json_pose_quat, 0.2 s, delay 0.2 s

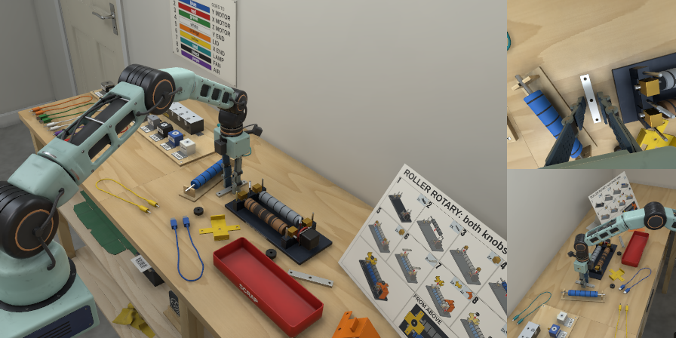R 657 220 22, 0 0 -100, 2 -100 0, 29. Base. Camera -72 -739 888, 54 63 -56, 77 -64 2
{"arm": {"position": [0.657, 0.220, 0.022], "rotation": [0.001, -1.000, -0.011, -0.001], "gripper": 0.029}, "base": [0.000, 0.000, 0.000]}

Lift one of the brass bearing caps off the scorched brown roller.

{"arm": {"position": [0.655, 0.216, 0.047], "rotation": [0.001, -1.000, -0.011, -0.002], "gripper": 0.025}}
